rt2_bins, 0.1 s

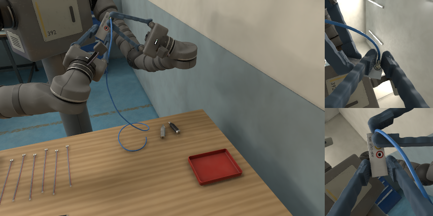R 436 -63 1188, -49 83 26, 64 55 -54, 27. L 468 -39 1233, -65 -60 46, 19 46 87, 8. Camera 989 -478 1397, -49 65 -59, 79 61 1

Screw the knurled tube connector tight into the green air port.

0 128 128 128 128 128 128 255 128 128 128 128 128 128 239
